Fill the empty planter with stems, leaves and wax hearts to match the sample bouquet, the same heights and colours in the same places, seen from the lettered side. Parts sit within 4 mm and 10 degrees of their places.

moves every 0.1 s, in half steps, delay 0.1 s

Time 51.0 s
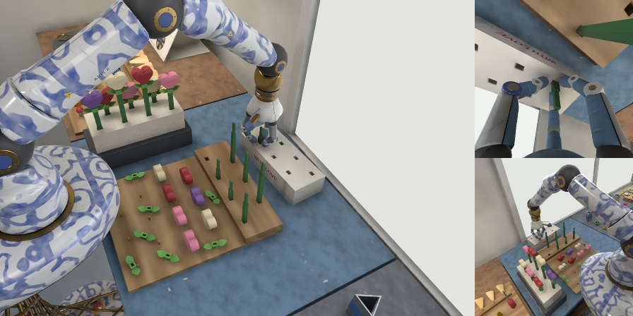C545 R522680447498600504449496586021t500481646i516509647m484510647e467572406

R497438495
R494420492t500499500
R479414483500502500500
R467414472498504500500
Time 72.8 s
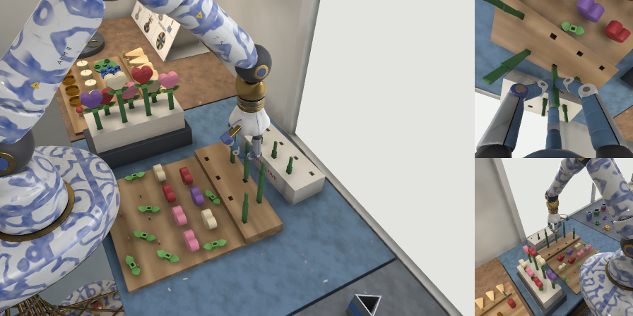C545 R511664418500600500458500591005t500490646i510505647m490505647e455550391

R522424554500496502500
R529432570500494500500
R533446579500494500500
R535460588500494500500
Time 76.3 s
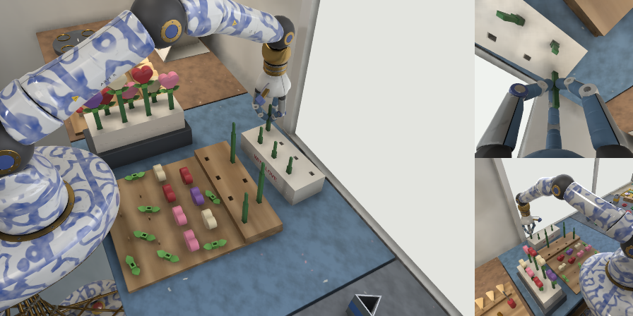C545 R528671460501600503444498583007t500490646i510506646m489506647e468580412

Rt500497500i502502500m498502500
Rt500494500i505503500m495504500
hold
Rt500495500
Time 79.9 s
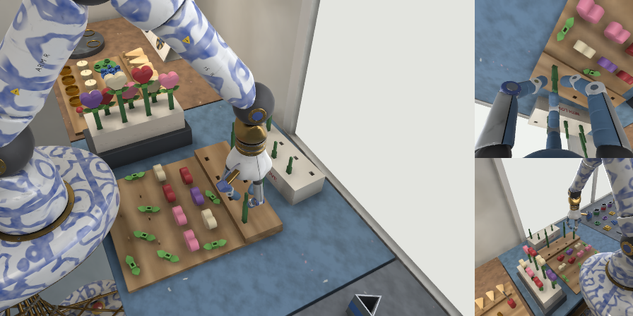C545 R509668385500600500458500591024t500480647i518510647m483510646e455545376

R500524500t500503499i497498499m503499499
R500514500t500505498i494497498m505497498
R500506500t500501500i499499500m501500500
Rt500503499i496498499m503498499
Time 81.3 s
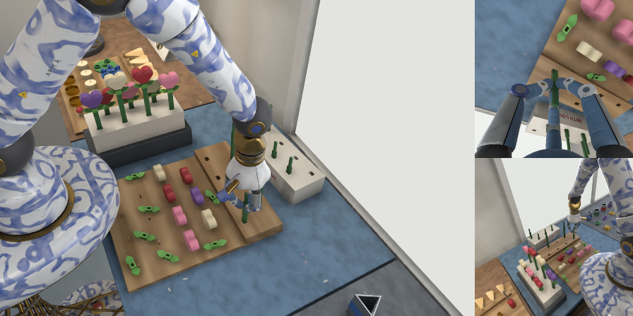C545 R509674385500600500458500591007t500490647i510506648m489507647e458548377

Rt500503497i494496495m506497496
Rt500505498i492496496m507496497
Ri493497497
hold
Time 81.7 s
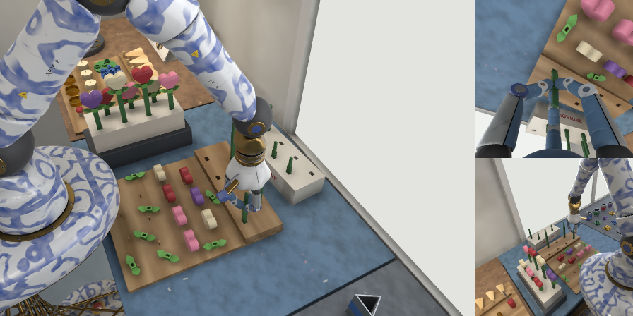C545 R509674385500600500458500591005t500490646i509505646m489506646e458548377

hold
hold
R500482500
R500462500
R503446503
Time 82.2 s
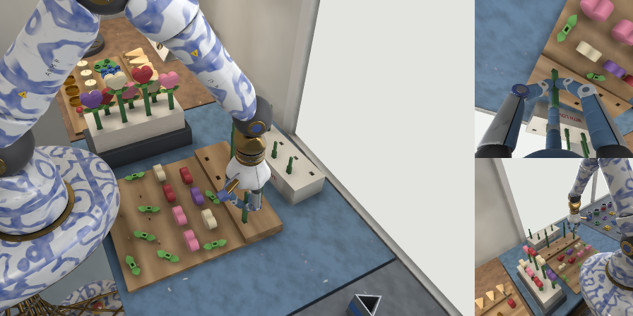C545 R510672385500600500458500591005t500491647i509505647m489506647e457547377

R512438509
R533436526500498500500
R552440541500496500500m507498496
R568452551500494502500
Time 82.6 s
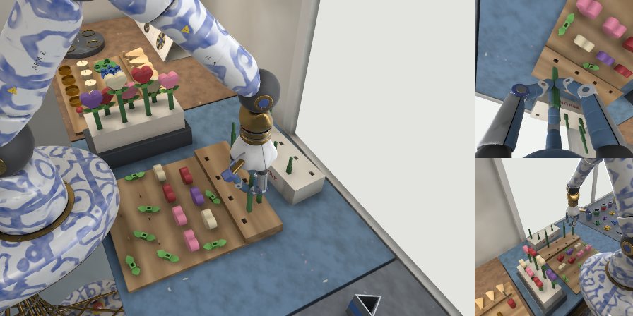C545 R513659388500600500457500590005t500491647i509505647m489506647e452543376

R575462556500494502500e536532531
R579474559500496500500
R582482562500494498500
R582494562500494498500
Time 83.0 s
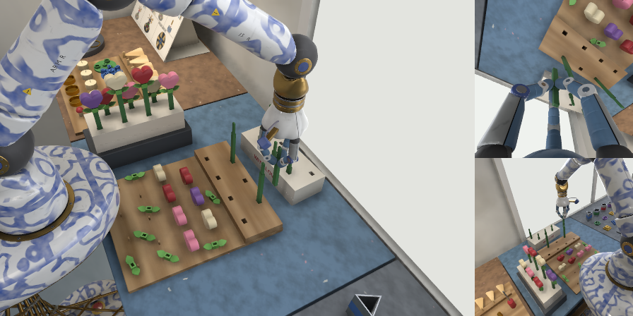C545 R529650400499600500454500589005t500491647i509505647m490506646e460550382

R580504561500496498500
R577520559500496498500
R570534551502494498500
R548542533
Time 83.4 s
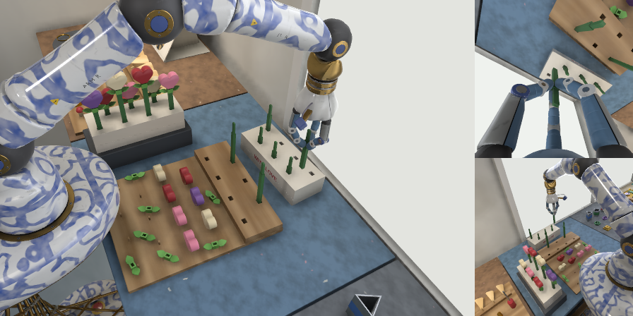C545 R546651413499600499450500587005t500491647i509505647m490506646e472568389

R523542516
R509526506
hold
R502500500500500498500
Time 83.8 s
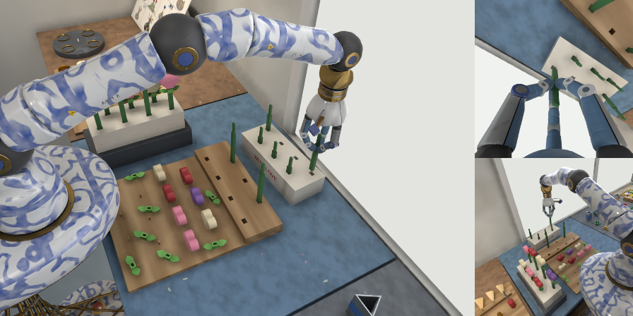C545 R553659418499600500449500586005t500491647i509505647m490506646e478580392

hold
R500500500
hold
R500502500498500502500
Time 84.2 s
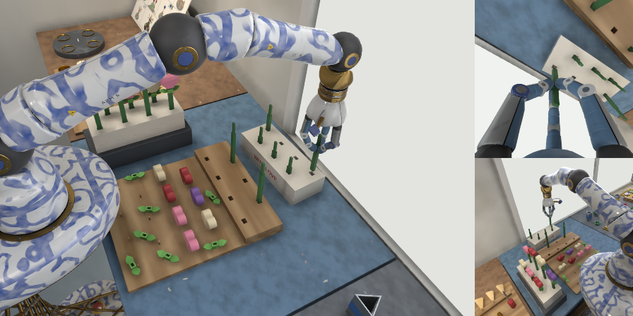C545 R554659418500600500449500586005t500491647i509505647m490506646e478580392

R504508501495500503500t500503498i492498496m506498497
R504514501497500503500
R502514500
R500516498500500502500
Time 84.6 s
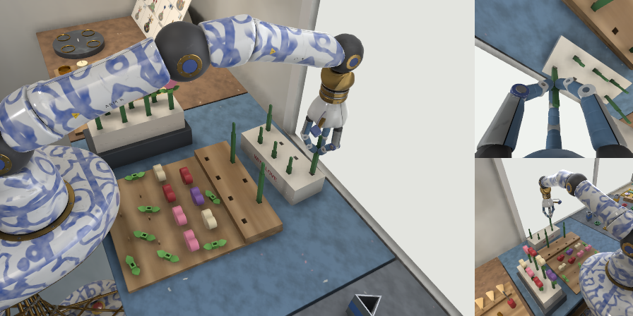C545 R554661418498600498449500586005t500491646i509506647m489506646e479584393

R500520500
R500524500
R498528500
R500528500
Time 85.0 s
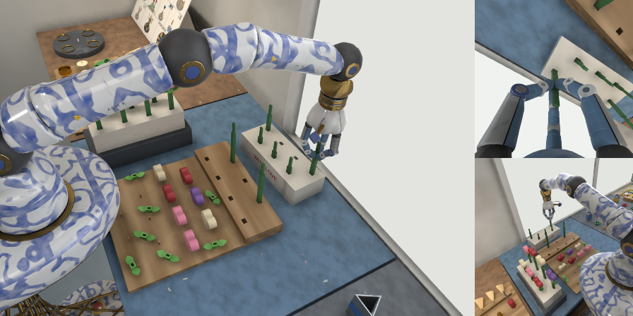C545 R554666418497600498448500586005t500491646i509506647m489506646e480587393

R500526500
R500518500
hold
hold
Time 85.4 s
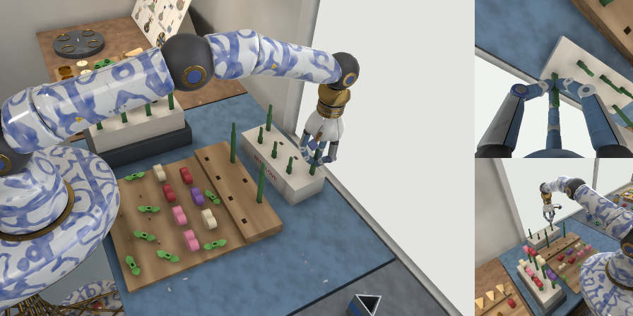C545 R554671418497600498449500586005t500491646i509506647m489506646e481589393

Rt500502499i494498497m506499498
Rt500501500i498499499m502500499
Rt500499500i501500500m499500500
Rt500499500i501501500m499501500
Rt500498500i501501500m498501500
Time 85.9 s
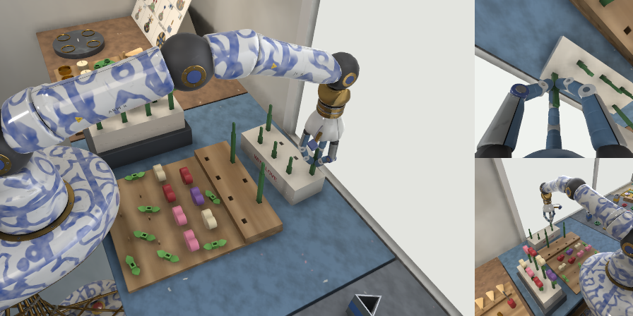C545 R554671418497600498449500586007t500490646i510506647m489506646e481589393

Rt500497500i502501500m498501500
Rt500493500i505503500m495503500
Rt500493500i505503500
Rm497502500
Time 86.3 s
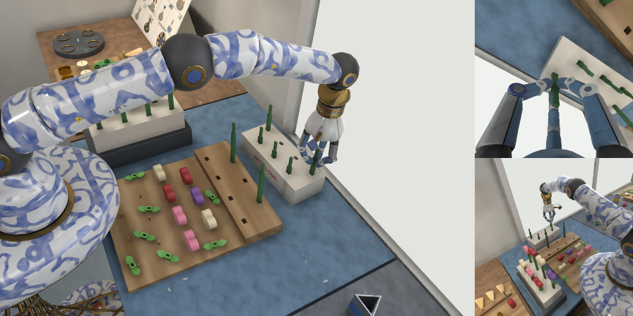C545 R554671418497600498449500586013t500487646i512507647m486508646e481589393

Rt500497500m499501500
R500496500
R498482500
R494466501
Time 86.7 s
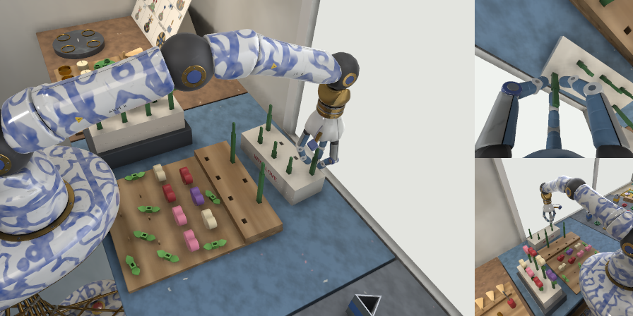C545 R554671418497600498449500586021t500481646i516509647m483510646e481589393

R476456507
R453452516500502498500t500499500i502501499m499500500
R429452523500506498500
R414454526500506500500
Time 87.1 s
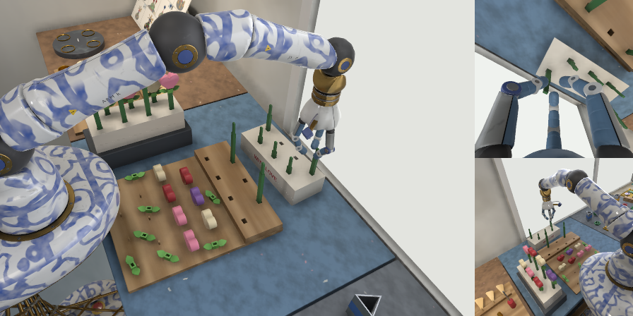C545 R549662420498600498449501586022t500481646i516510647m483510646e476577394

R409462529500504500500i501500500
R407466530502506500500
R405470532502506500500
R405476532500506500500
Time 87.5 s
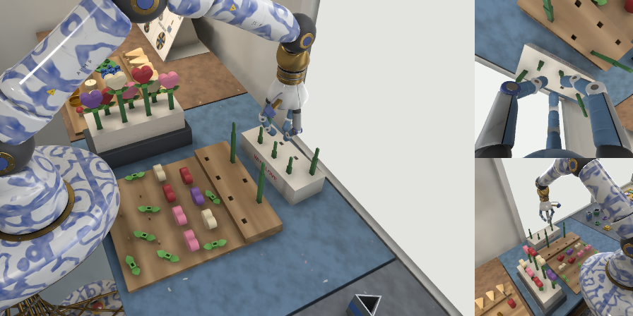C545 R529653426500600499453501588024t500480646i518510646m482510646e462557394

R407484532500506500500
R414492527
R434504520502504502500
R458514515
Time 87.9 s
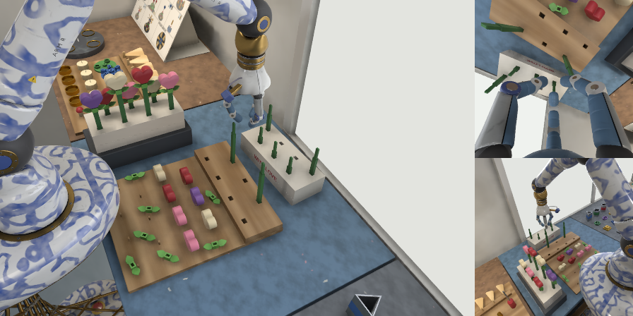C545 R508650432501600500457501590024t500480646i518510646m482510646e449546395

R482514508
hold
hold
hold
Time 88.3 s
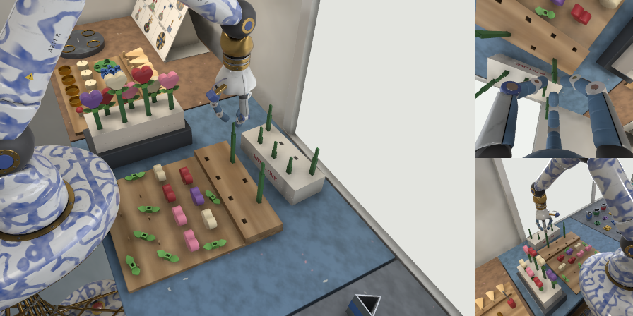C545 R503652434500600500458500591024t500480646i518510646m482510646e447545395

R498508498e496502507
R497518497
R498534498
R500546498
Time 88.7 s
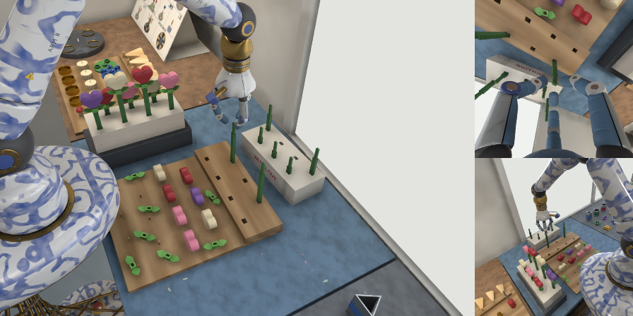C545 R502654434500600500458500591024t500480646i518510646m482510646e447546397

R500544500
R500534500t500502500i498499500m502499500
R500522500i498499499m503499499
R500514500t500504499i495497498m506497498
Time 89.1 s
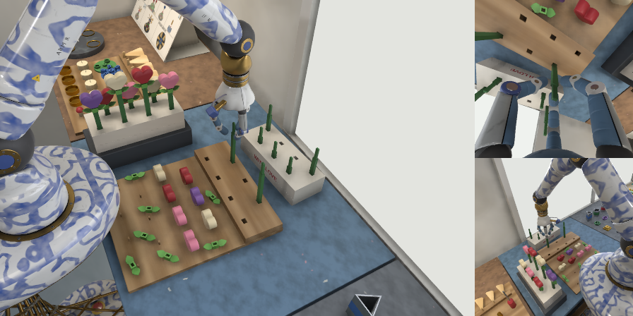C545 R502663434500600500458500591024t500480646i518510646m483510646e450549399

R500506500t500499500i500500501m501500500
Rt500503499i497498499m503498499
Rt500500501i501501501m498501501
Rt500503501i497498501m502499501
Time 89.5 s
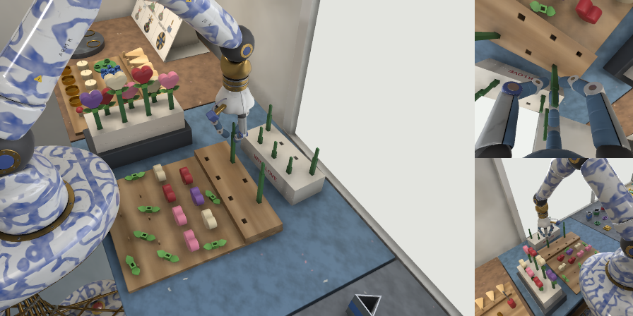C545 R502665434500600500458500591017t500483646i515508646m486508645e451550399

Rt500503501i498499501m502499501
Rt500505500i497498500
Rt500505500i495497500m504498500
Rt500505500m504498500
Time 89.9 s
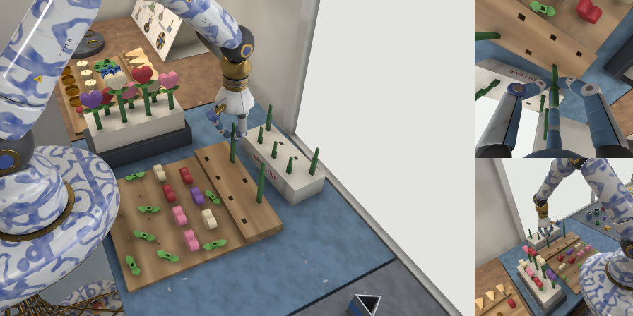C545 R503665434500600500458500591011t500487647i513507646m488507646e451550399

Rt500505500i496498500m504498500
Rt500501499i498499499m502499499
Rt500504497i494497496m506497496
Ri493496496
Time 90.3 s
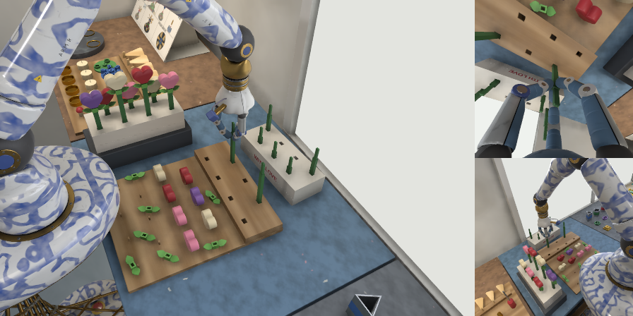C545 R503665434500600500458500591007t500490647i511506647m489506647e451550399

Ri494497496
Rt500503499
Ri494498497
hold
